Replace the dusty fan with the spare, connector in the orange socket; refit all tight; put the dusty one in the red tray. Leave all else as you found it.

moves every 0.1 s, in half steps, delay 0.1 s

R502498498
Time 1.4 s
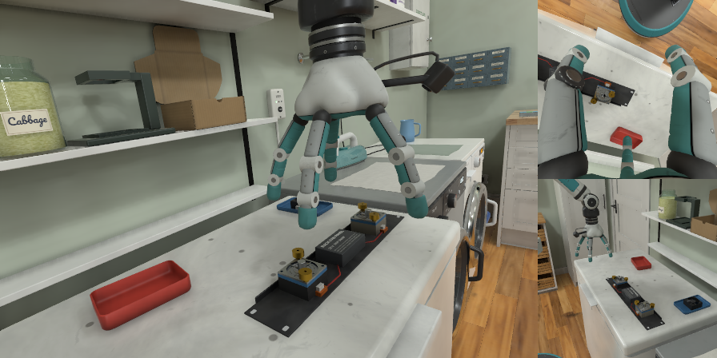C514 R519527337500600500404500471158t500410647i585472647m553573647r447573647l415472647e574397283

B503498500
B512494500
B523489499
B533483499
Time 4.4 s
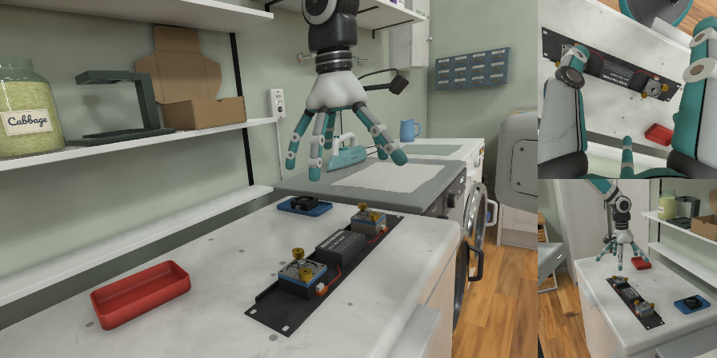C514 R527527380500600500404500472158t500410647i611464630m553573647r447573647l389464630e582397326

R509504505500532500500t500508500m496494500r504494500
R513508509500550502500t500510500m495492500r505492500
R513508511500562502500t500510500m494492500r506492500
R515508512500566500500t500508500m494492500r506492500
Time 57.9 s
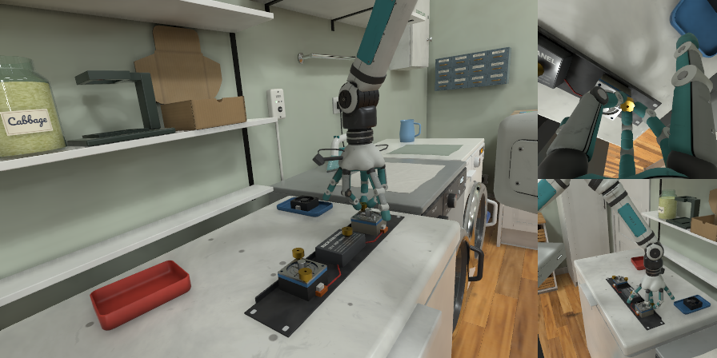C514 R550564423500600500583500556015t500485646i598468641m509513646r490513645l404469642e577422364

R502496500500398502500l506502503
R502496500500398500500
R502496500500396500500i497501502r509492494l501501500
R502496500500396500500i495502503l501500500
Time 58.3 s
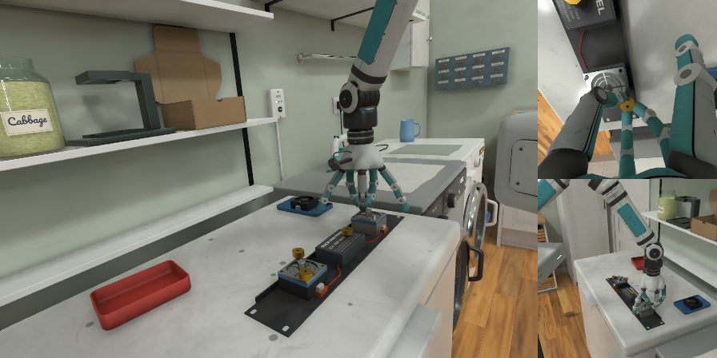C514 R550564423500600500518500598015t500485646i597468641m509513646r490513645l411471645e577422364

R502496500500396500500
R502496498500396500500i498501501
R502496498500398500500
R502496500500398500500i499500500
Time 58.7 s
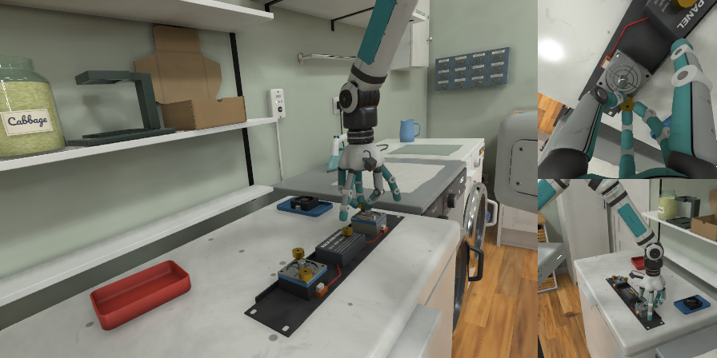C514 R550564423500600500442500581015t500485646i593470644m509513646r490513645l411471645e577422364

R502496500500396500500
R502496498500396500500i498501501
R502496498500396500500i497501501m491489492
R502496498500396500500
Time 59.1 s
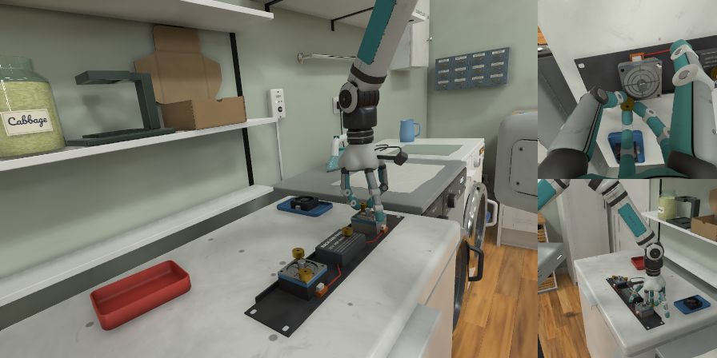C514 R550564423500600500401500516015t500485646i591470644m509513646r490513645l411471645e577422364

R502496498500396502500
R502496498500398502500
R502496498500398500500
R502496498500396500500
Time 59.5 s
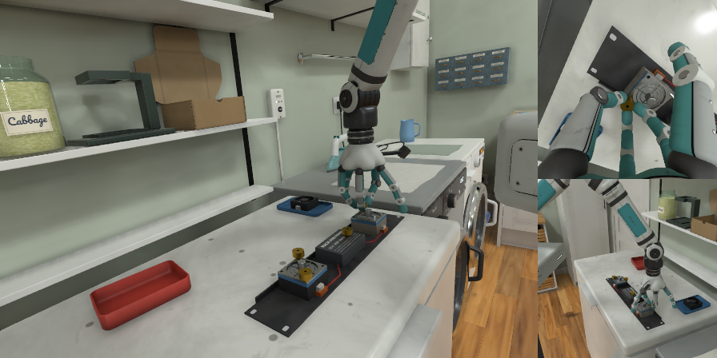C514 R550564423500600500420500441015t500485646i589471645m509513646r490513645l411471645e577422364

R502496498500396500500
R502496498500396500500t500509495m495492495r506495496
R502496498500396502500t500502499m499498499r501499499
R502496498500418502500t500499500m500501500r500501500
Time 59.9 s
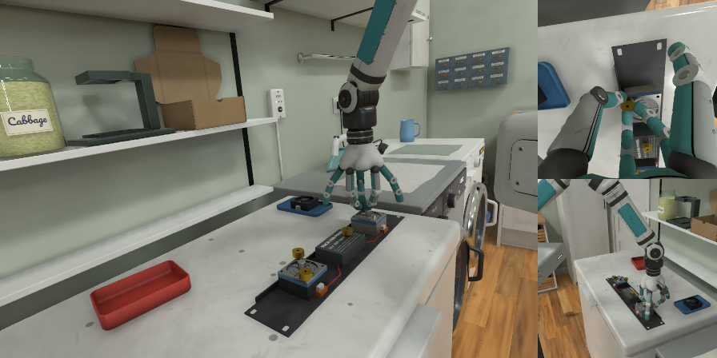C514 R550564423500600500487500401016t500485646i589471645m510513646r490513645l411471645e577422364

R504496498500494500500m500501500r499501500
R502498498500568500500t500500499
R502498500500598500500t500500499m500501499r499501499
R504498500500604500500t500498499m501502499r498502500
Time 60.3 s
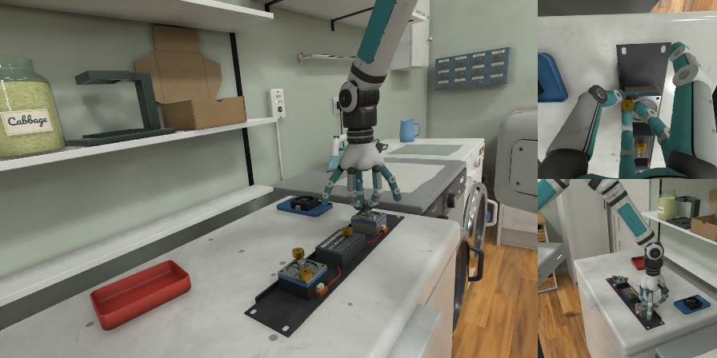C514 R550564423500600500476500403020t500482646i589471645m511515647r489514645l411471645e577422364

R504498498500604500500m502502499r499502500
R502498498500604500500t500498500i502500499m502502500l498500499
R502498498500604500500t500498501i512496494r500501501l488496494
R502498500500604500500t500498501i516495491m501501501r499501501l484495491
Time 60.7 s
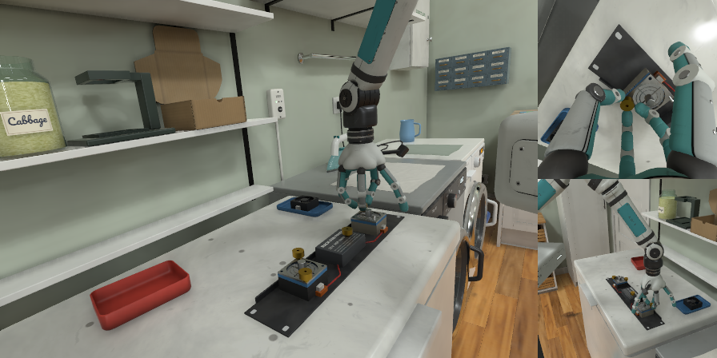C514 R550564423500600500414500449024t500480646i590471645m512517646r488516645l410471645e577422364

R502498500500602500500i515495490r499501501l487496492
R502498500500602500500i511496491l488496491
R502498498500604500500t500499500i509497492r500501500l490497492
R502498498500604500500
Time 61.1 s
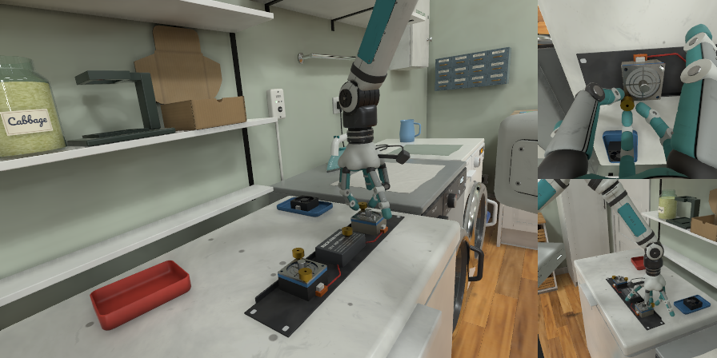C514 R550564423500600500403500526027t500479646i607465634m513518646r487517646l393465634e577422364

R502498498500604500500i504499497r500501500
R502498500500602500500
R504498500500602500500i501500499l499500499
R504498498500604500500
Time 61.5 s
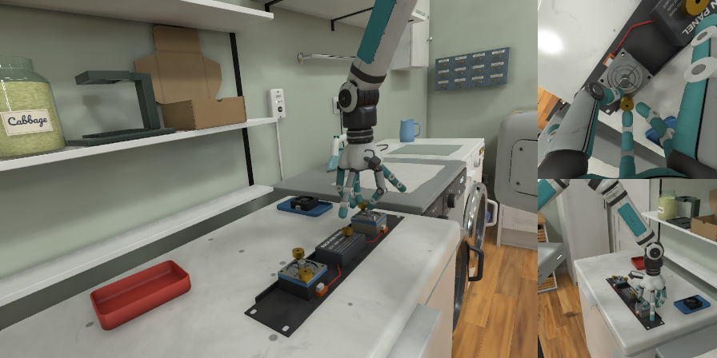C514 R550564423500600500451500587028t500478646i613463629m513518646r487518646l388464630e577422364

R502498498500604500500
R502498498500602502500l498499498
R502500498500602502500
R502498500500604500500l498499498
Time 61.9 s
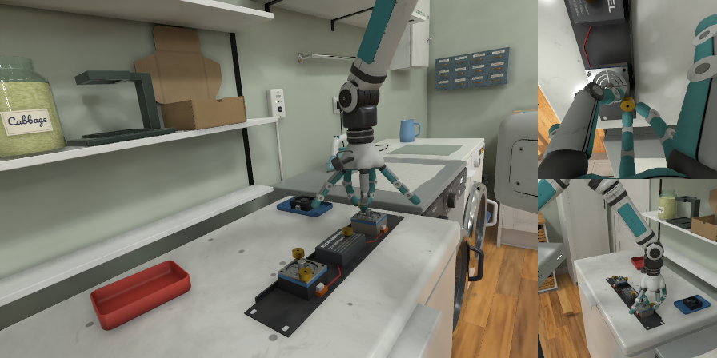C514 R550564423500600500528500596027t500478646i612464629m513518646r487518646l388464630e577422364

R502498500500604500500
R502498500500604500500
R504498498500604500500
R504498498500602500500
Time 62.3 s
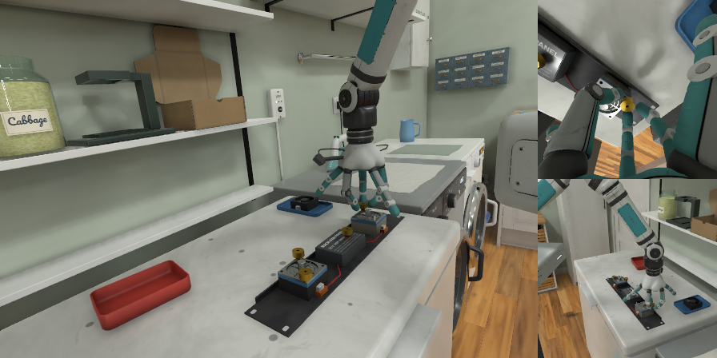C514 R550564423500600500588500547028t500478646i612464629m513518646r487518646l387463629e577422364

R502498500500602500500t500501500m499499500r500499500
R502498500500604500500t500504500m497496500r502497500
R502498498500600500500
R502498498502566500500t500504500m497496500r503496500
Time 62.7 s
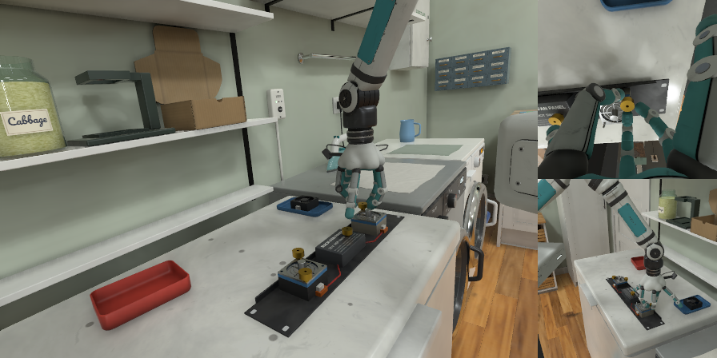C514 R550564423500600499595500470023t500480646i612464629m512516647r488516646l387463629e577422365

R502498498502526500500t500504500m498497500r503496500
Rt500504498i499500501m497496498r502497498l501500501
Rt500510494i497501503m494492494r505493495l504501504
R502498500500496500500t500514491i495501504m491489491r507490492l507502506
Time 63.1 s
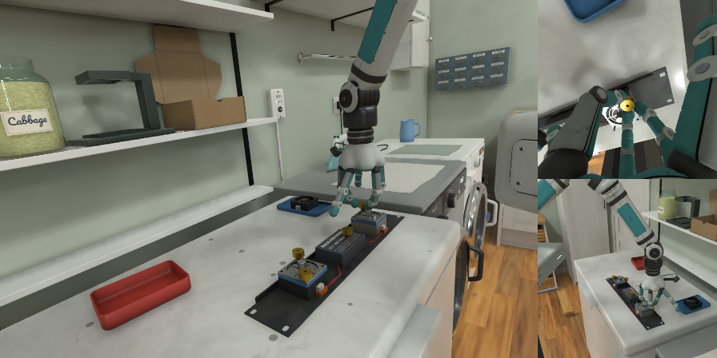C514 R550564423500600500587500451018t500483646i612464629m510513647r490514646l387463629e577422364

R502498500500464500500i494502505l507503506
R502496498500422500500t500514492i494502505m492489493r508489493l506502505
R502496498500400500500i494502505l506502505
R502496498500396500500i494502504l506502505
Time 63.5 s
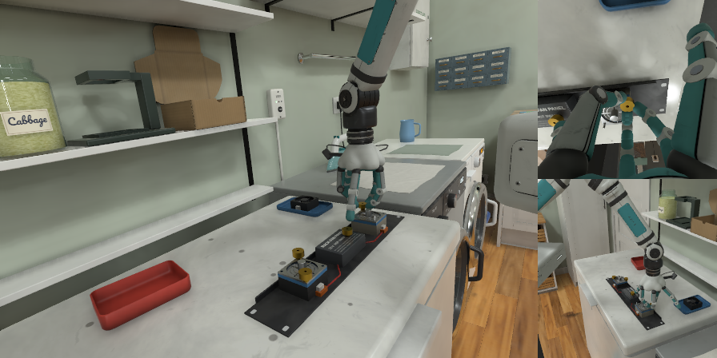C514 R550564423500600500599500488016t500484645i606466635m509513646r490513646l395466636e577422364

R502496500500398500500i494502504r508490493l506502504
R502496500500398500500i494502504m491489492l503501502
R502496498500396500500i494502504
R502496498500396500500i494502504l503501502
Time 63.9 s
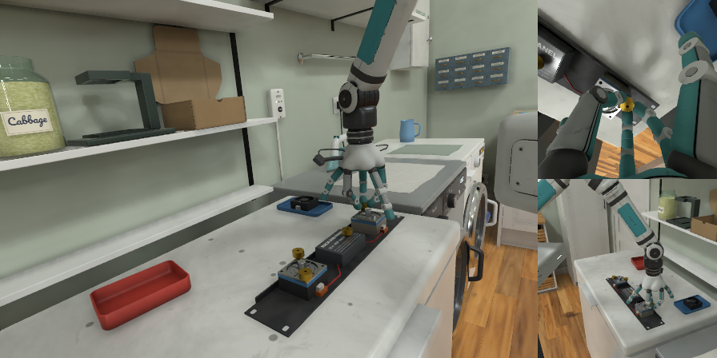C514 R550564423500600500578499562016t500485645i599468640m509513646r490513646l401468640e577422364

R502496500498396500500i493502504
R502496500498396500500i493502503
R504496498500398502500
R504496498500398502500
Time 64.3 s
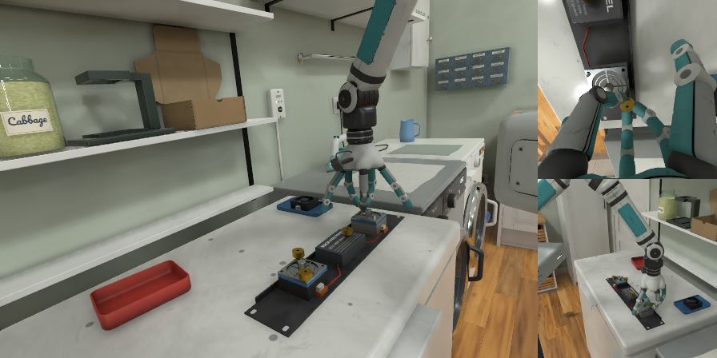C514 R550564423500600500510500600016t500484645i590470644m509513646r490513646l404469642e577422364

R502496498500396500500
R502496498500396500500
R502496500500396500500
R502496500500396500500
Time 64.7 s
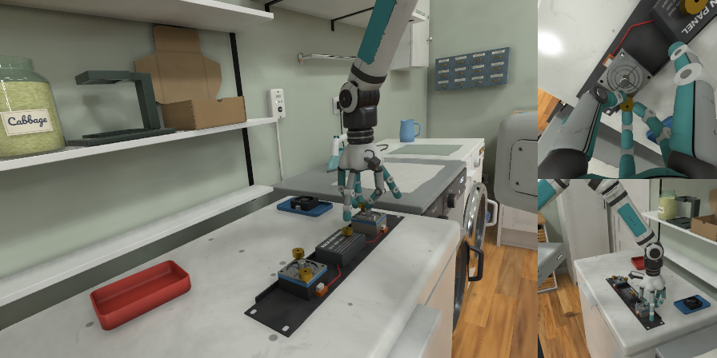C514 R550564423500600500436500577016t500484645i589471645m509513646r490513646l404469642e577422364

R502496498500396500500
R502496498500398500500
R502496500500398500500
R502496500500396500500
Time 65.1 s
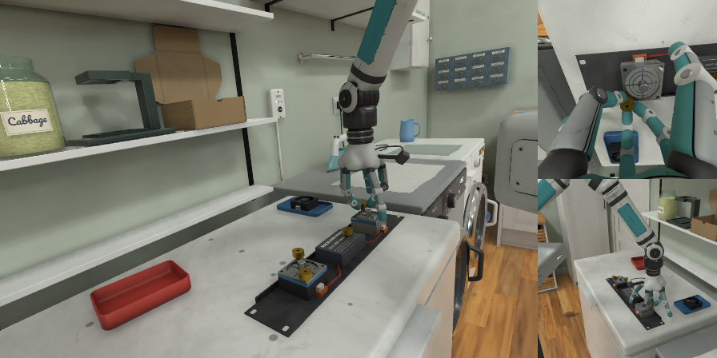C514 R550564423500600500400500508016t500484645i589471645m509513646r490513646l404469642e577422364

R502496498500396502500
R502496498500396502500
R502496500502396500500
R502496498502396500500
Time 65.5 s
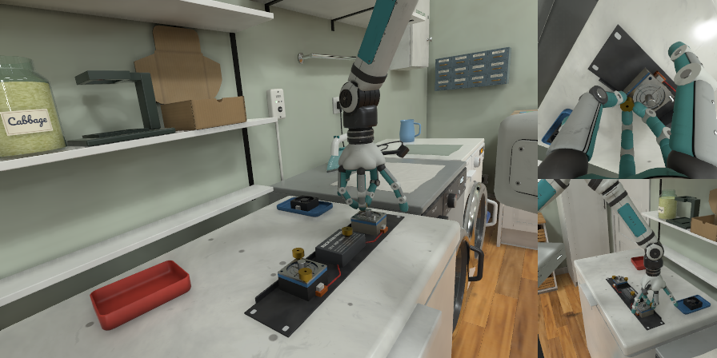C514 R550564423500600500425500434016t500484645i589471645m509513646r490513646l404469642e577422364

R502496498500398500500t500513493i500500501m493489493r509491493
R502496500500398500500t500506497m497495497r504496497
R502496498500396500500t500500499i499500500m500501500r499500500
R502496498500444500500t500499500i499500500r499500500
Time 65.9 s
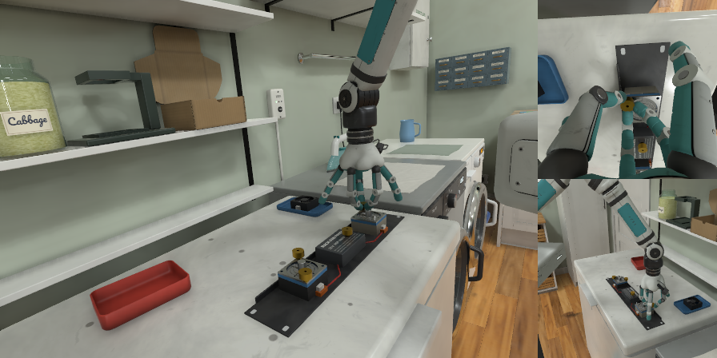C514 R550564423500600500494500400017t500484646i589471645m510513646r490514646l404469642e577422364

R502498498500528500500m500501500r499500500
R502498500500586500500t500500499r500501500
R504498500500602502500t500499500i504499498m501502500r499502500l498499499
R504498498500604502500t500497500m502503499
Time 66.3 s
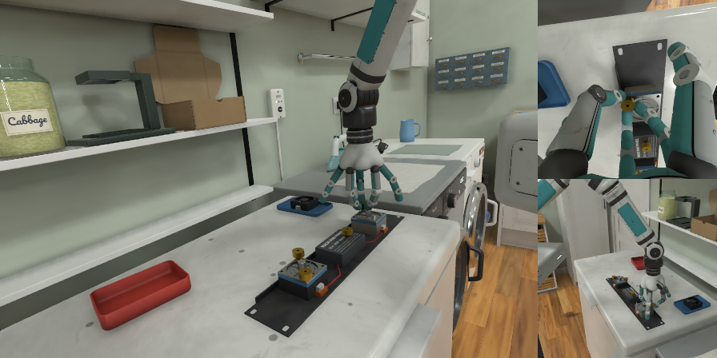C514 R550563423500600500468500405020t500482646i588471645m511515647r489514646l404469642e577422364

R502498498500604500500
R502498498500604500500i503499499l499500499
R502498500500604500500i510497495r499501500l493498495
R502498500500602500500t500499501i515495491m500500501l492498494
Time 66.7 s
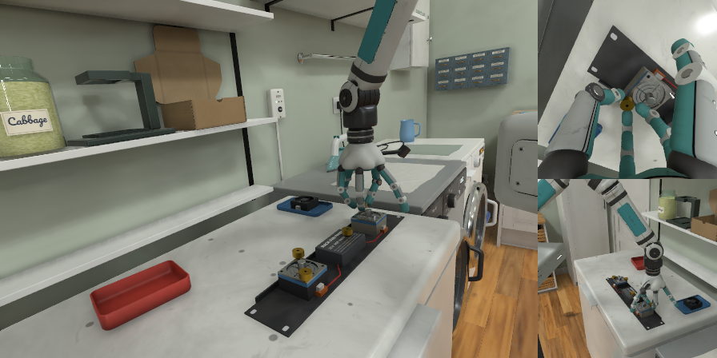C514 R550563423500600500410500457025t500479646i593469643m512517646r488516646l402468642e577422364

R502498498500602500500i514496490m500500501r499501501
R504498498500604500500i510497492l490497491
R504498500500604500500i507498494r500501500l491497492
R502498500500602500500
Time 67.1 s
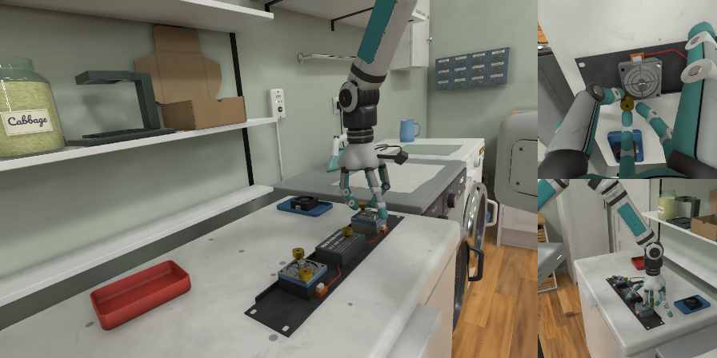C514 R550563423500600500406500534027t500479647i609465633m513517647r487517647l395466636e577422364

R502498498500602500500
R502498498500604502500i501499499l495498495
R502498498500604502500l498499498
R502498500500604500500l498499498
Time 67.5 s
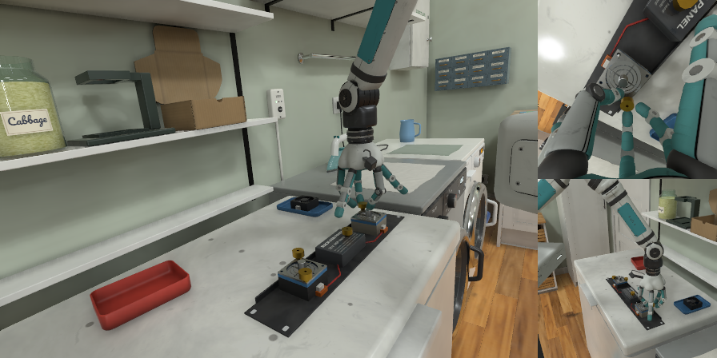C514 R550563423500600500458500591027t500478647i612463629m512517647r487518646l391465633e577422364

R502498500500604500500
R502498498500602500500t500499500l496499496
R504498498500602500500
R504498500500604500500
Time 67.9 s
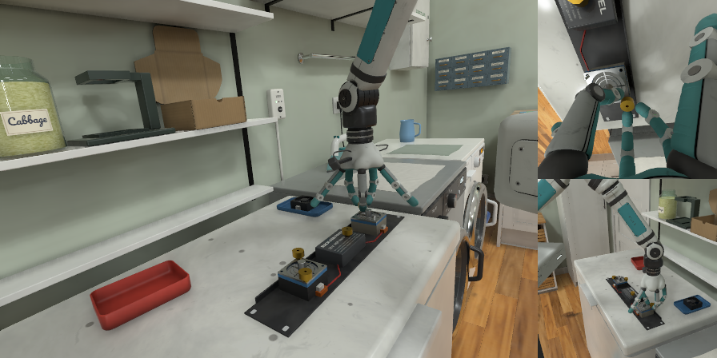C514 R550563423500600500536500593027t500478647i612463629m512517647r487518646l391465633e577422364

R502498500500604502500l498499498
R502498498500602502500
R502498498500602500500
R502498498500604500500l496499496
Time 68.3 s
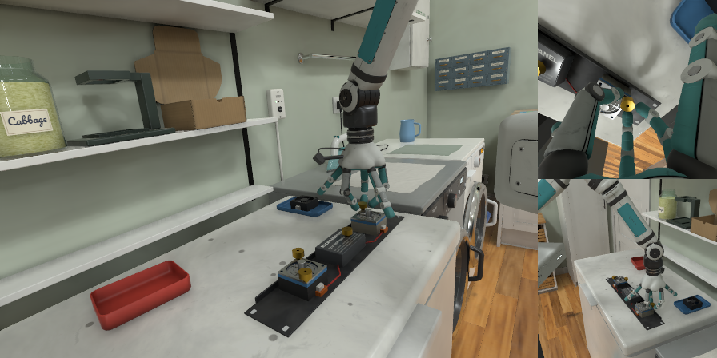C514 R550563423500600500592500540027t500478647i612463629m512517647r487518646l392465633e577422364

R502498498500604500500t500503500m499498500r501498500l495499496
R504498500500602500500t500505500m497496500r502497500
R504498500500590500500t500505500m497496500r502497500
R502498498500550500500t500505500m497496500r503496500l497499497
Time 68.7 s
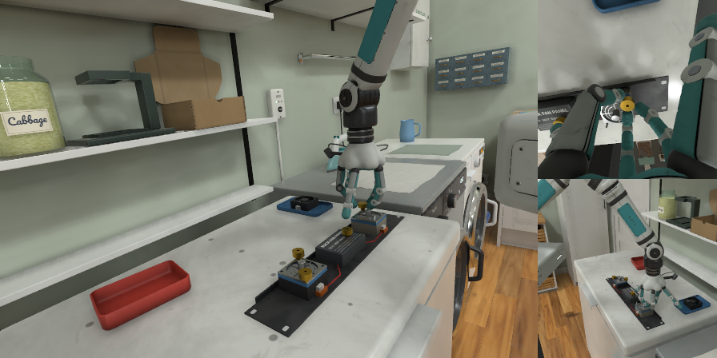C514 R550563423500600500593500464022t500481647i612463629m511515647r489516646l390464632e577422364

R502498498500514500500t500502499m499499499r500499500
Rt500507496i499501501m496494496r503496497l500499500
Rt500513492i495502504m493490493r506492494l503501503
R502498500500486500500t500515491i494502505m491489492r507490493l506502505
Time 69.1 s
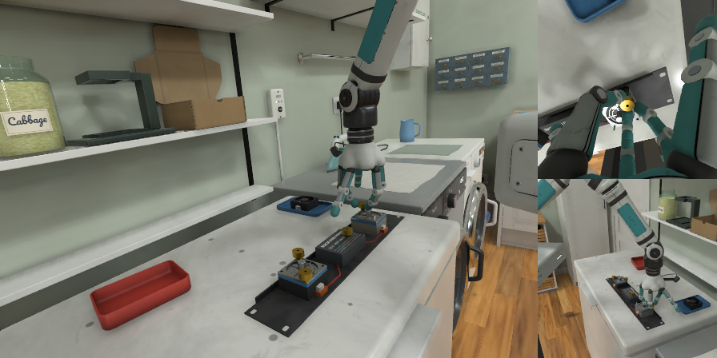C514 R550564423500600500587500451018t500483646i612463630m510514646r490514646l390464631e577422364

R502496500500448500500i494502505l508503506
R502496498502412500500t500511494i494502505m494491494r505493496l506502505
R502496498502398500500i494502505r506495496l506502504
R502496498500396500500t500513493i494502504m495488493r508493495l506502504
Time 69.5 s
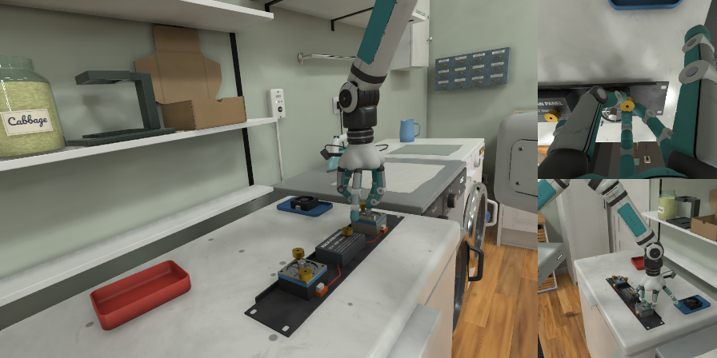C514 R550564423500600500600500496016t500484646i604466636m508514646r490512645l397467637e577422364

R502496500500396500500t500514492i494502504m494486492r508492494
R502496500500398500500i494502504l505502503
R502496500500398500500i493502504l505501503
R502496500500396500500i495502503l505501503
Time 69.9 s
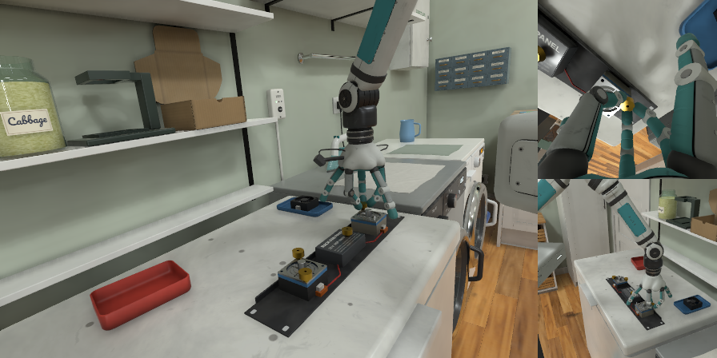C514 R550564423500600500573500568016t500484646i597468641m509514646r490513645l403469642e577422364

R502496500500396500500
R502496498500396500500i497501501r508492494l502501501
R502496498498396500500
R502496500498398500500
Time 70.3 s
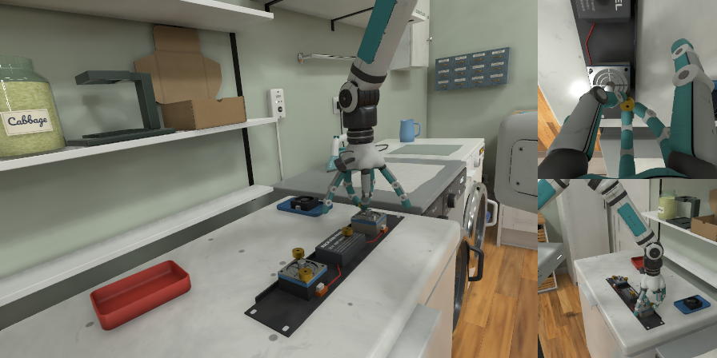C514 R550564423500600500502500600016t500484646i592470644m509514646r490513645l408470644e577422364

R502496498500398500500i498501501m494486492r509492494l501500500
R502496498500396502500
R502496498500396500500l502500501
R502496498500396500500
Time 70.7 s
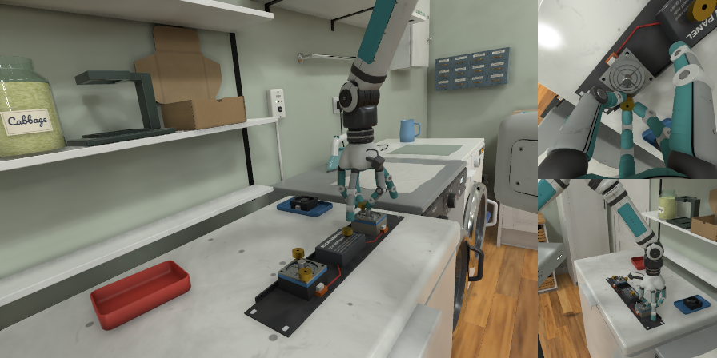C514 R550564423500600500430500571016t500484646i590471645m509514646r490513645l409470644e577422364

R502496498500396500500
R502496498500398500500
R502496498500398500500
R502496498500396500500
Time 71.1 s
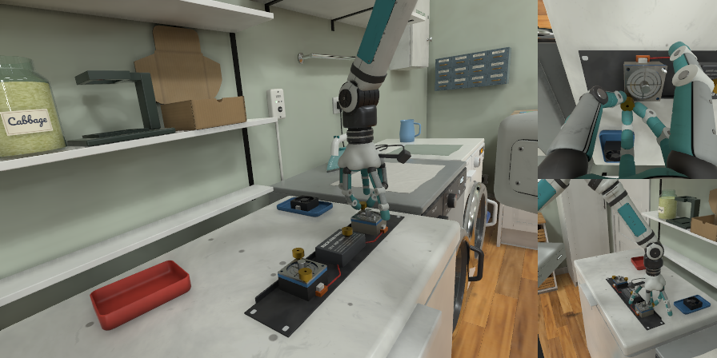C514 R550564423500600500400500500016t500484646i590471645m509514646r491513645l410470645e577422364

R502496498500396500500
R502496498500396500500
R504496498500396500500
R504496498500398500500
